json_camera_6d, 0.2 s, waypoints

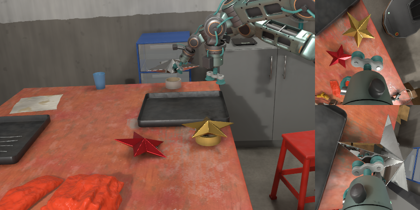R 109 -194 1869, -45 70 56, -42 -71 56, 0. L 197 -83 1182, 8 88 47, 65 31 -70, 40. Camera 639, -7 -93 -36
{"right": {"position": [0.109, -0.194, 1.869], "rotation": [-0.789, -0.011, -0.615, -0.424, -0.715, 0.556], "gripper": 0.000}, "left": {"position": [0.197, -0.083, 1.182], "rotation": [0.759, -0.354, 0.547, 0.647, 0.312, -0.695], "gripper": 0.040}}

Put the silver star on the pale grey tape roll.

{"right": {"position": [0.104, -0.183, 1.906], "rotation": [-0.809, -0.051, -0.585, -0.353, -0.754, 0.554], "gripper": 0.000}, "left": {"position": [0.197, -0.083, 1.182], "rotation": [0.759, -0.354, 0.547, 0.647, 0.311, -0.696], "gripper": 0.040}}
